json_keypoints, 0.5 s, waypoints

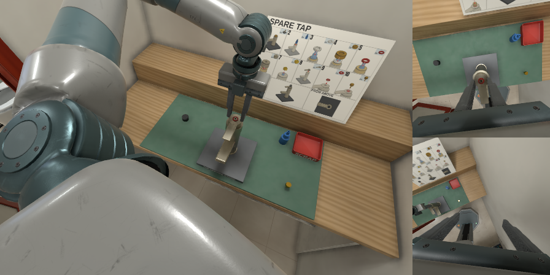R 463 -182 776, 4 -13 -99, -22 -97 12, 128. L 471 269 242, 0 0 -100, 33 -94 0, 35. Base. Head 44 56. Camera 106 51 718, 40 39 -83, 70 -72 0
{"right": {"points": [458.4, -165.7, 895.1, 479.5, -110.3, 767.2, 446.5, -253.4, 785.3]}, "left": {"points": [471.8, 269.1, 362.1, 480.5, 243.3, 242.1, 462.3, 295.1, 242.2]}, "base": [0.0, 0.0, 0.000], "head": [0.771, 0.972]}

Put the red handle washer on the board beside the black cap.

{"right": {"points": [458.3, -165.6, 895.1, 479.5, -110.2, 767.2, 446.4, -253.3, 785.4]}, "left": {"points": [472.5, 269.3, 350.7, 481.2, 243.5, 230.7, 463.0, 295.3, 230.8]}, "head": [0.769, 0.971]}
